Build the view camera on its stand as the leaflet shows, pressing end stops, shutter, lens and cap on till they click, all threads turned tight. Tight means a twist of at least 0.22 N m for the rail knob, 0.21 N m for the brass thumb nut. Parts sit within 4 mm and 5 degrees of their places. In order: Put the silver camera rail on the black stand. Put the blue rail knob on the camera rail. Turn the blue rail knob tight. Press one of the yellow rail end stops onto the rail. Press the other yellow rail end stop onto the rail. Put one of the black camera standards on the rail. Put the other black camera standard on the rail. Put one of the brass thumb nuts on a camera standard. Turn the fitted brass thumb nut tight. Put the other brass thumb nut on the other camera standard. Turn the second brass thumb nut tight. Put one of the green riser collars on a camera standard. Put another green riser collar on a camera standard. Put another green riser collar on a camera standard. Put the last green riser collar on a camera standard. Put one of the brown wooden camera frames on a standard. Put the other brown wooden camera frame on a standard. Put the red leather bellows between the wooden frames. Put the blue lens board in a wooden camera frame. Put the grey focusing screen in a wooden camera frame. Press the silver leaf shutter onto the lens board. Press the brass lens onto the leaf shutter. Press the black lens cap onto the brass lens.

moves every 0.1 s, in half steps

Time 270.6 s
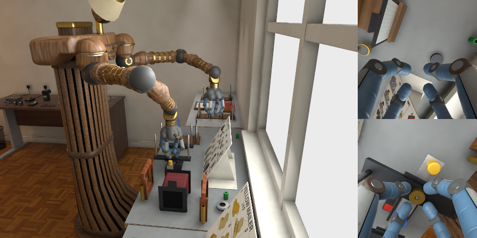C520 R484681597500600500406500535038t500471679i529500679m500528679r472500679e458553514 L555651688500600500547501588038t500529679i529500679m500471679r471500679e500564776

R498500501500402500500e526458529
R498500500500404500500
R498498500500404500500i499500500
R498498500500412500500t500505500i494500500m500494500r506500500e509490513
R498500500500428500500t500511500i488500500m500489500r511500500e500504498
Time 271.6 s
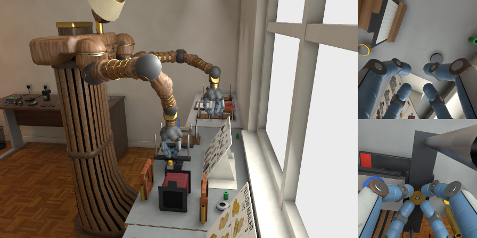C520 R484682597500600500428500430024t500478677i522500678m500521678r479500677e463544521 L555651688500600500547501588038t500529679i529500679m500471679r471500679e500564776

R498496501500528500500t500512493i480499488r517501490
R498496500500570500500r517500490
R498496500500594500500t500512493i478501487m498481488r518498489
R498496500500602500500t500514492i476503485m497479486r521497487
R498496500500602498500t500517490i472504482m497475483r525497484
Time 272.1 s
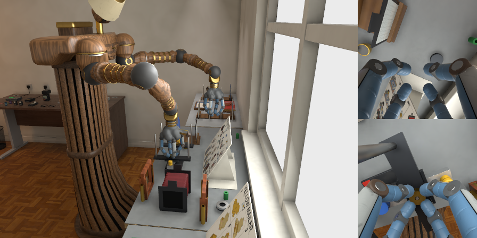C520 R484682597500600500401500487022t500478677i521498678m502520677r480502677e459553515 L555651688500600500547501588038t500529679i529500679m500471679r471500679e500563776

R498496500500602498500r525496484e478546480
R498496500500602500500i472504482m497475484
R498496500500600500500
R498496500500600500500e477550484
R498496500500602500500
